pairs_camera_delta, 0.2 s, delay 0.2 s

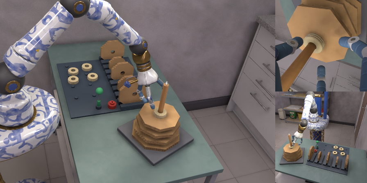R 67 40 1393, 26 89 39, 12 -43 90, 74, tips 0 -45 147, 39 22 147, -39 23 147. Base. Camera 1091, 11 -77 -63

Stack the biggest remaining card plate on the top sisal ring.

position x=-35 y=-60 z=+39 rotation rx=+6.4 ry=-15.2 rz=+1.8 grip=-28 thumb thumb_x=+0 thumb_y=+11 thumb_z=-1 index index_x=-11 index_y=-6 index_z=-1 middle middle_x=+11 middle_y=-7 middle_z=-1 | base forward=+0 left=+0 turn_left=+0.0
